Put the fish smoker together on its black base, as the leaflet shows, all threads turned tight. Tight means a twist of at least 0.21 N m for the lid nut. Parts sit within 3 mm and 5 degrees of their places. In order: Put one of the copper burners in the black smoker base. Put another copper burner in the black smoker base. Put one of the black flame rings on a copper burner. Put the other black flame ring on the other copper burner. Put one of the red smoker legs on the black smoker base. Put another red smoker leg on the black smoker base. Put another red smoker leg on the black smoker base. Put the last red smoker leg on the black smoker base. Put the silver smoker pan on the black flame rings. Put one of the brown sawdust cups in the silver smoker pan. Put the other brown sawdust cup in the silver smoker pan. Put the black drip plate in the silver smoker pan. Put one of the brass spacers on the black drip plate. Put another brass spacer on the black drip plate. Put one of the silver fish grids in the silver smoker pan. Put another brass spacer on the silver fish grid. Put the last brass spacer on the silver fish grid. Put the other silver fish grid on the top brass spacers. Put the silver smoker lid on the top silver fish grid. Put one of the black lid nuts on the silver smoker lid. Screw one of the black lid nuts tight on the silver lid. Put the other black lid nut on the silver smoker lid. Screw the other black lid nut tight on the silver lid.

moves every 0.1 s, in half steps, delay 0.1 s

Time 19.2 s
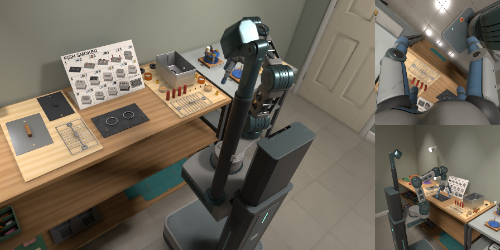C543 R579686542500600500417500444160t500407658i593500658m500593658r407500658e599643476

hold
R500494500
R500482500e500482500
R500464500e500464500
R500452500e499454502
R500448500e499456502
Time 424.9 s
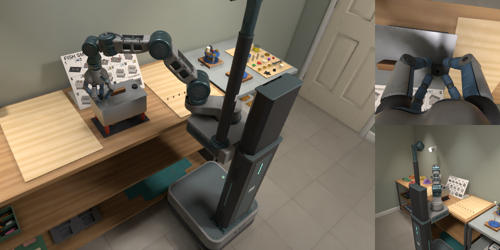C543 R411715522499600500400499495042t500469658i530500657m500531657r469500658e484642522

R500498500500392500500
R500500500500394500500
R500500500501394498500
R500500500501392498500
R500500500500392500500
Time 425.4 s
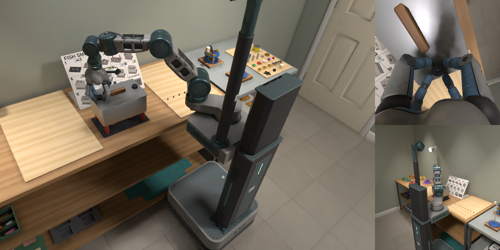C543 R411715522499600500449500414042t500469658i530500657m500531657r469500658e483643525

R502500501500394500500e502500504
R502498501500394500500
R501498498500394500500
R499500502500394500500
R499500502500392500500
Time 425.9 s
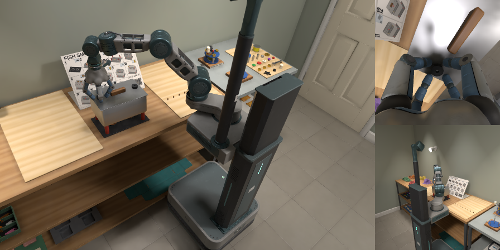C543 R412715522500600500544500410042t500469658i530500657m500531657r469500658e483644527

R501500498500392500500
R501500498500394500500
R502498501500416500500
R500500500500458500500
hold
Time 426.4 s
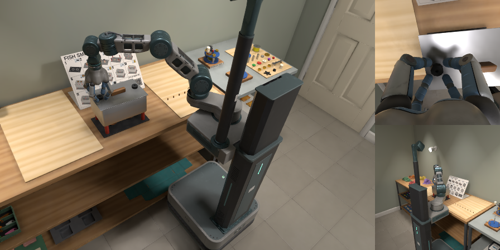C543 R412714522500600500598500481042t500469658i530500657m500531657r469500658e483645529

hold
hold
R500498500500504500500t500505500i496500501m500495500r505500500
R500498500500506500500
R502500501500508500500t500505500i496500500m500495500r505500500
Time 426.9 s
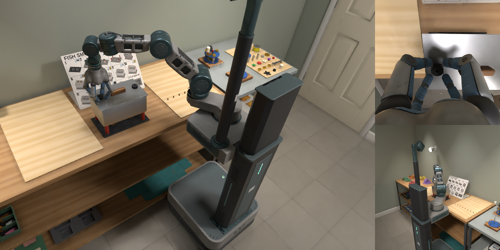C543 R411714522500600500599500484038t500472658i529500657m500528657r471500658e483646529

R500500503500510500500t500505500i494500500m500495500r505500500
R499500502500516500500t500505500i494500500m500495500r505500500
R500500500500528500500t500501500i495500500m500495500r505500500
R502500501500562500500m500499500r500500499
R502500501500594500500t500507497i491500496m500491496r509500496
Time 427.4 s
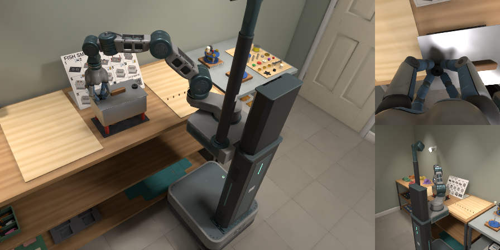C543 R411714522500600500594500466028t500476658i523500658m500523658r476500658e483645529

R500500500500610500500t500513494i484500492m500483492r518500491
R500500500500612500500t500517492i478500488m500477488r525500487
R500500500500612500500
R500500500500614500500t500515493m500478488r523500488
R500498500502614501500
